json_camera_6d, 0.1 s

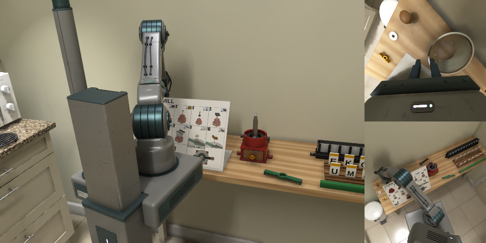R -92 0 1615, 5 91 41, 90 -22 37, 24. Base. Camera 727, -6 -92 -39
{"arm": {"position": [-0.092, 0.000, 1.615], "rotation": [-0.426, -0.348, 0.836, 0.903, -0.217, 0.370], "gripper": 0.024}, "base": [0.000, 0.000, 0.000]}

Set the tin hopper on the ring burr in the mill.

{"arm": {"position": [-0.082, 0.015, 1.625], "rotation": [-0.417, -0.340, 0.843, 0.907, -0.213, 0.363], "gripper": 0.024}, "base": [0.000, 0.000, 0.000]}
